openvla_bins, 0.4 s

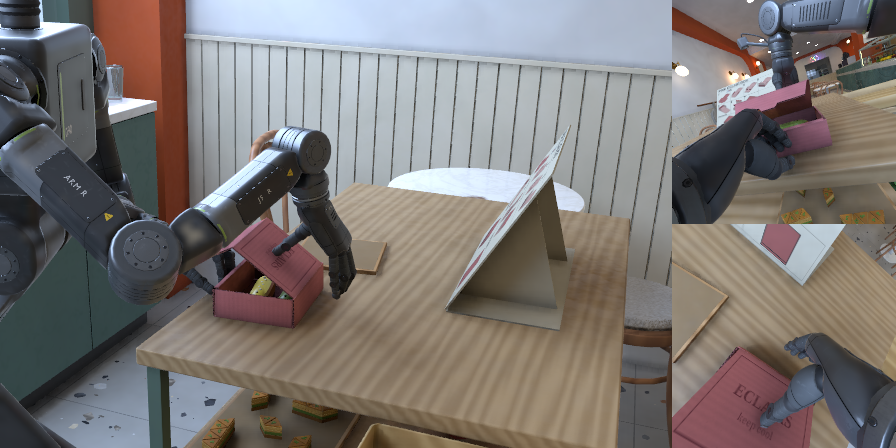R -44 74 1372, -44 74 52, 87 49 3, 96, tips 15 -14 123, 21 106 124, 4 106 125, -13 106 121, -27 101 104. L -209 102 1419, 52 84 -18, -82 55 19, 12, tips 15 -33 125, 21 -60 126, 4 -60 125, -12 -61 122, -27 -63 110. Base. Camera 1443, 4 -95 -32

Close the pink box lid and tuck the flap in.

128 128 128 128 128 128 255 128 128 128 128 128 128 128 128 128 128 128 128 128 128 128 118 109 125 138 130 124 37 128 128 128 128 128 128 128 128 129 128 128 128 128 128 128 128 128 128
